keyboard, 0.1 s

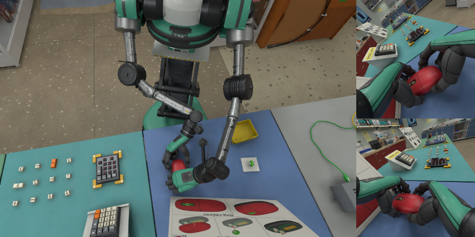R 28 805 211, 16 65 -74, -98 2 -19, 53, tips 15 13 125, 24 80 125, 6 81 125, -10 40 61, -21 40 55. L 36 815 165, -3 100 5, 98 2 18, 52, tips 15 -12 124, 21 -80 125, 4 -78 125, -12 -74 122, -27 -75 109. Base. Camera 1670, 3 88 48, 100 -3 0

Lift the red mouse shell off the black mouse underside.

R> r1 x15 little 0 0 -1 L> x15
